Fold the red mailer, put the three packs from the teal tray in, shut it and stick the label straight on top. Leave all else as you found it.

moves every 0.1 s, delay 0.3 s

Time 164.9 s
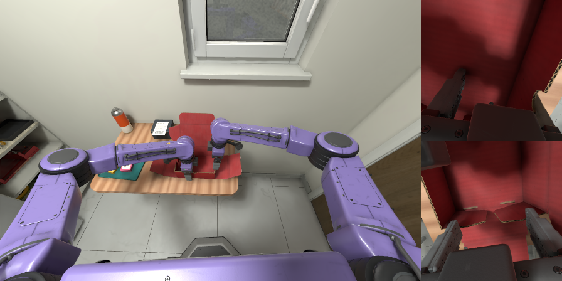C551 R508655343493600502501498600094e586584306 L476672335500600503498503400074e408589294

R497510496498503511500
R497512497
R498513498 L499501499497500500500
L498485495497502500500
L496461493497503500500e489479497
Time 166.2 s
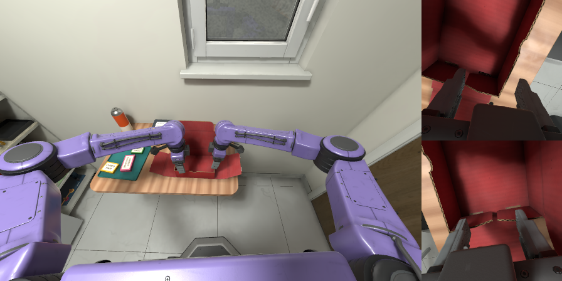C551 R507656341482598501504500600067e590586304 L467650334501600500517500401074e398577289

L421503519497444498500
L422504519497445498500
L423507519497446498500e484501479
L435521517498454499500e490508487
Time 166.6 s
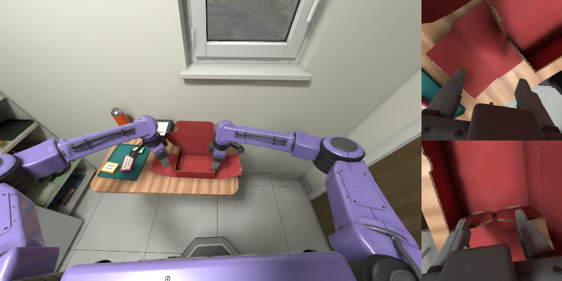C551 R507656341483598501504500600067e590587304 L443650339505600498570496429074e387576278

L456543512499468500500e498515497
L481549506499482501500e504517506
L504537503499492499500
L523509501500498493500
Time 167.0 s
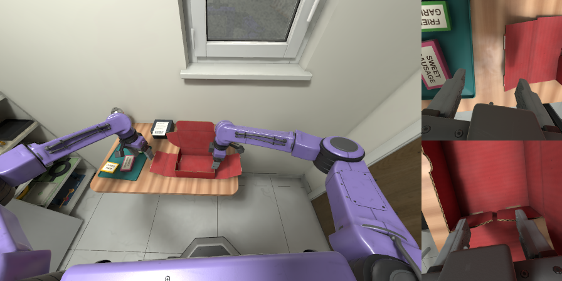C551 R507656341483598501504500600067e590587304 L419651345508600499598492480074e382576271

L536482500500500486500
L546466499499500484500
L554463499499500487500e501492503
L558469499499501492500e507492509
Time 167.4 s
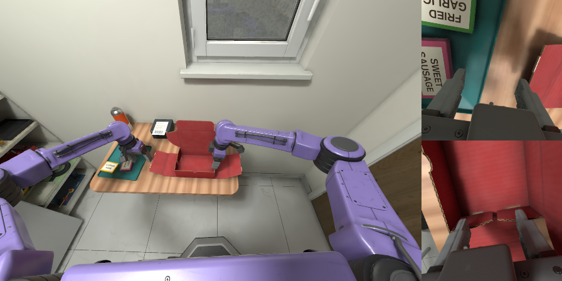C551 R507655341483598501504500600067e590586304 L416662346510599499599490496074e383579273

L560477499e511492514
L558486499e514493517
L555494499e516497519
L550503499
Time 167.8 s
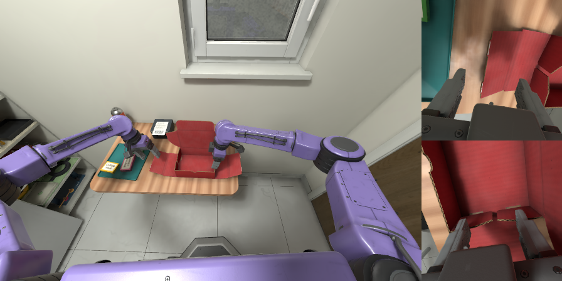C551 R507656341483598501504500600067e590587304 L429653345523597499597477496074e383577273

L547508499500500502500
L541513501504499505500
L535516505512499508500
L526519510522498510500e511500510
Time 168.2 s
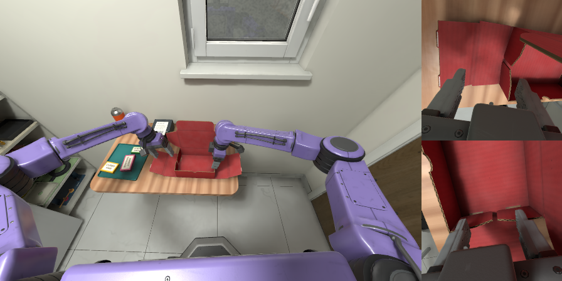C551 R507656341483598501504500600067e590587304 L449648344525597499597475495074e388576279

L517521514531498511500e503502503
L506522516536497510500e496509498
L497523517539497508500
L486521516538497506500
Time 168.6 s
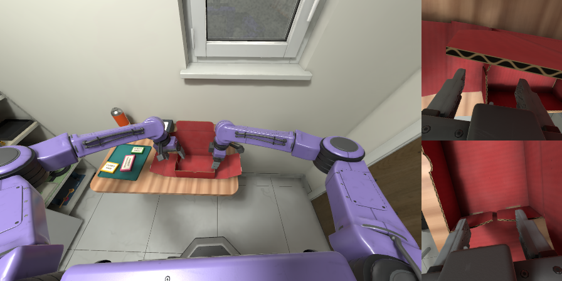C551 R507656341482598501504500600067e590587304 L460652345520598505598481495074e393575285

L477519515535497504500
L479516511527498503500
L491515507
L503516503
